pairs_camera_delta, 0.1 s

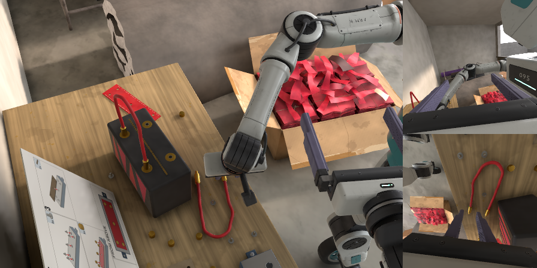R 64 96 1077, -5 24 97, -99 9 -8, 37. L 239 -23 711, -8 -72 69, 100 -7 4, 128. Base. Camera 959, 0 -64 -77

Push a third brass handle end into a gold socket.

R: position x=+0 y=+1 z=+6 rotation rx=-0.1 ry=-0.1 rz=+0.1 | L: position x=+0 y=+0 z=+0
